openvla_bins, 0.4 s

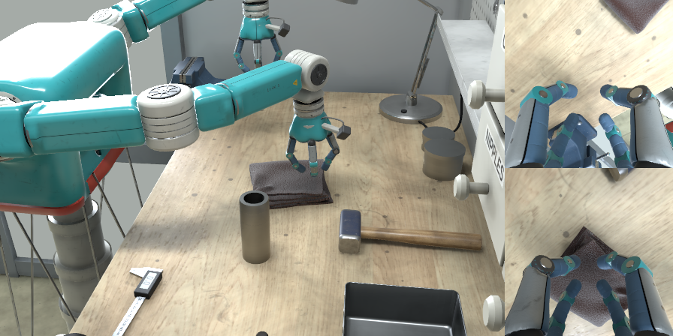R 126 -4 1232, 12 85 52, -99 9 9, 32, tips 0 -23 123, 22 0 123, 0 23 123, -22 0 123. L 15 -236 1399, 5 87 49, -2 49 -87, 40, tips 0 27 123, 27 0 123, 0 -27 123, -27 0 123. Camera 696, -4 -87 -50

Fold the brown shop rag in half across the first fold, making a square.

131 132 134 128 128 126 65 128 128 128 128 128 128 128 128 128 128 128 128 123 123 137 130 126 130 81 128 128 128 128 128 128 128 128 128 128 128 128
